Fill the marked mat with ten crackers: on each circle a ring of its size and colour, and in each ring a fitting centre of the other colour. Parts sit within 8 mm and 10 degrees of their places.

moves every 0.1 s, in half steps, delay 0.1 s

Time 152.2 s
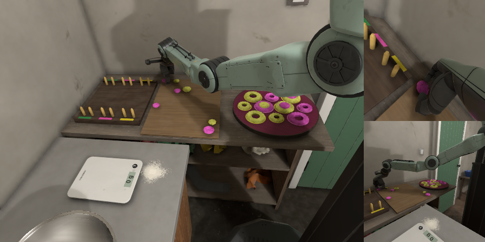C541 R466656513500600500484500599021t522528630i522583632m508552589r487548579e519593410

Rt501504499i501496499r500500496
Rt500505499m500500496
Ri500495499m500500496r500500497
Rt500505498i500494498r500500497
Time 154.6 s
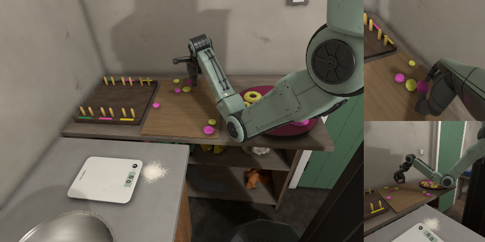C541 R503643484499600501491499600022t523528629i523583631m508554576r487552568e542629384

R597500446
R598502451499504498500
R601502456499506498500
R604500461
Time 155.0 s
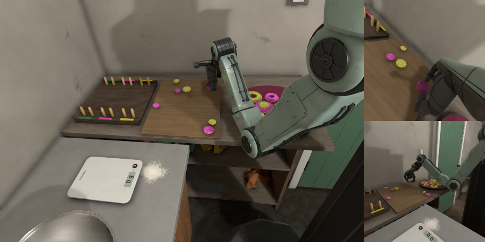C541 R524643472500600501495499600022t523528629i523583631m508554576r487552568e552636374

R605500468497504500500
R605502472497506500500
R607506478
R603510483499504498500
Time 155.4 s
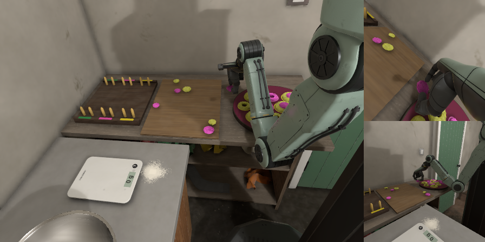C541 R547644464499600501498499600022t523528629i523583631m508554576r487552567e561640366

R586516491499504498500
R564522497
R538520498499502498500
R516516498
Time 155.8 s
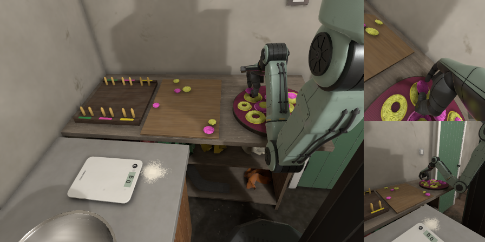C541 R567647461499600500500500600022t523528629i523583631m508554576r487552567e567641362

R504510499
hold
hold
R502506499502500499500
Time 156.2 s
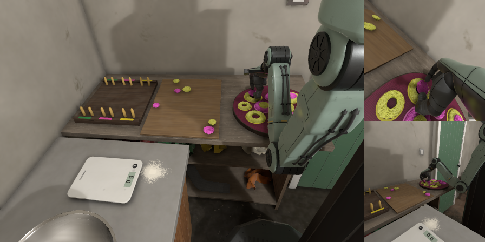C541 R569649461500600500501500600022t523528629i523583631m508554576r487552568e567641361

R502512499
R502512499
R501510502
R500508500
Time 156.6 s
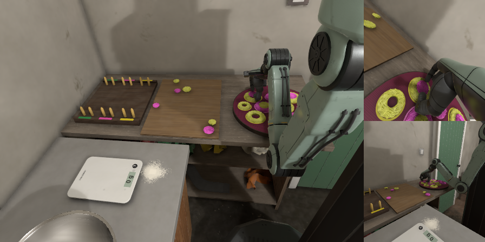C541 R569651461500600500501500600022t523528629i523583631m508554576r487552567e567642359

R500504500500502500500
hold
hold
Rt500503499i501496498
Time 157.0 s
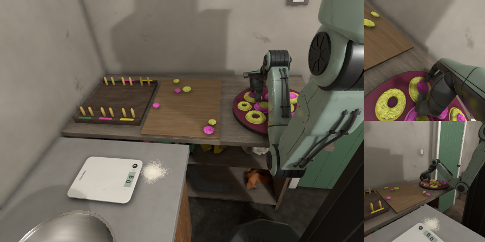C541 R569652461500600500502500600022t523528629i523583631m508554576r487552567e567642359

Rt500499500i500499500
Ri500501500
Rt500499500
Rt500499500i500502500
Rt500498500i500503500m500500501r500500501
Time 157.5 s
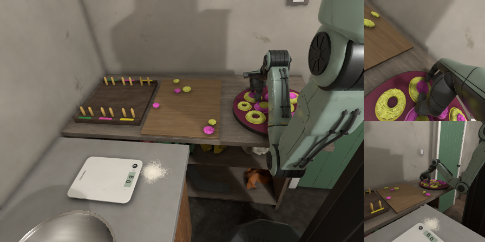C541 R569652461500600500502500600023t523527629i523584631m508554576r487552567e567642359

Rt499495501i499506500m500499506r500498505
Rt499496500m500500507r500499506
Rm500500507r500499506
Rm500500507r500499506
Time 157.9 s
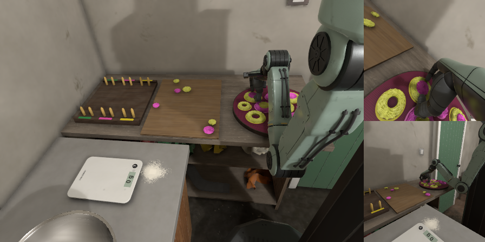C541 R569652461500600500502500600030t522522629i522590631m508554582r487551573e567642359

R500494500m500499506r500498505
R499482498m500499505r500498504
R488472501
R471466508
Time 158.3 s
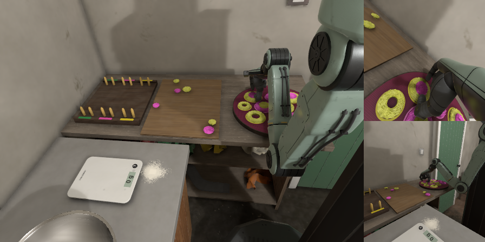C541 R569650461500600500502500600030t522522629i522590631m508553589r487548579e567642360

R445468512r500500501
R417478517
R400486521
R398494523
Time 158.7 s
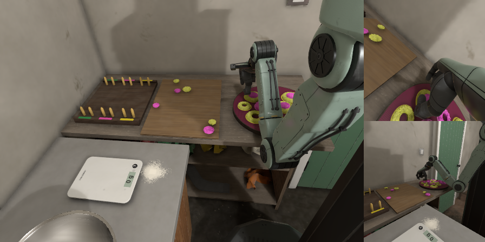C541 R554644464501600500502500600030t522522629i522590631m508553590r487548580e563640366

R400498524
R398500525
R399500527501498502500
R400498531
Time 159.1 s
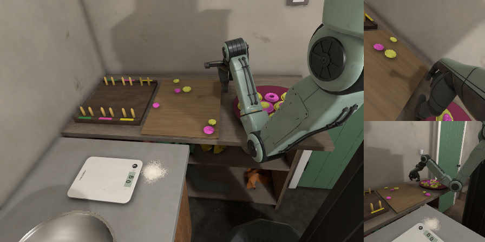C541 R532644470501600500502500600030t522522629i522590631m508553590r487548580e555637372

R402500535
R404500538
R408504543
R410512549
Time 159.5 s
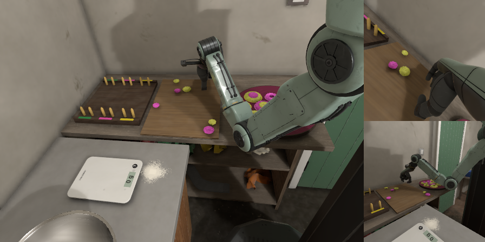C541 R510644478501600500501500600030t522522629i522590631m508553590r487548580e545632380

R425522546501500502500
R445530536
R467530523
R488524511
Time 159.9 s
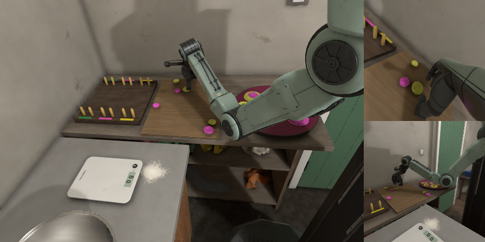C541 R494649487501600499501501600030t522522629i522590631m508553590r487548580e536625387

R498516504
hold
hold
hold
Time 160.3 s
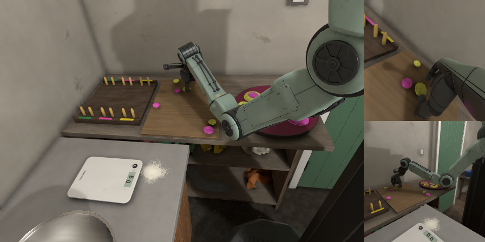C541 R494652488500600500501500600030t522522629i522590631m508553590r487548580e536625387

R502508499
R502516499
R502518499
R502514499
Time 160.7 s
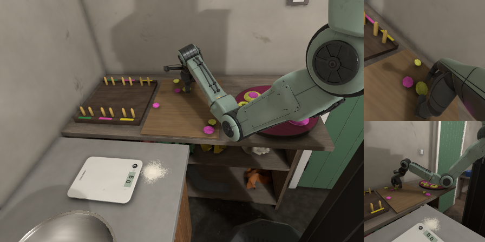C541 R494654488500600500501500600030t522522629i522590631m508553590r487548580e536626386

R500508500
R500504500
hold
hold
